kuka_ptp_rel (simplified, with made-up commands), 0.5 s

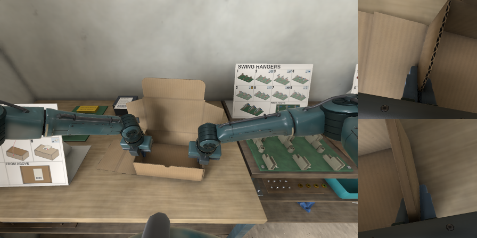R joints 85 35 -112 105 61 -67 94, 466 -146 24, 28 -6 -96, -23 -97 0, 9. L joints 91 22 -121 85 82 -52 56, 530 98 17, 22 -5 -97, -22 -97 0, 3. Torso joints 420. Base. Camera 114 -9 539, 77 -9 -63, -12 -99 0

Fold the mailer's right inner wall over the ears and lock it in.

R: PTP_REL {A1 1.92, A2 9.55, A3 -3.13, A4 5.22, A5 -1.61, A6 2.85, A7 -3.36}
R: GRIP(7.8)
L: PTP_REL {A1 0.11, A2 -7.37, A3 -0.07, A4 -0.81, A5 -0.26, A6 -1.20, A7 6.76}
L: GRIP(0.0)
